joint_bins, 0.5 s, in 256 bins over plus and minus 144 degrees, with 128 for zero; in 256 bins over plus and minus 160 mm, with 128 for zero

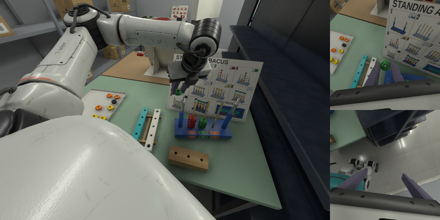R joints -15 100 58 129 -53 115 -127, 250 -340 287, 0 0 -100, 0 -100 0, 128. L joints 113 51 -104 114 -101 104 119, 468 330 194, 24 44 -87, 87 -48 -1, 34. Torso joints 339. Base. Head 46 44. Camera 127 59 492, 50 52 -69, 72 -70 0

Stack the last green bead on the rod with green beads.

128 128 128 128 128 128 128 255 130 112 128 115 133 125 127 0 128 128 128 128 128 128
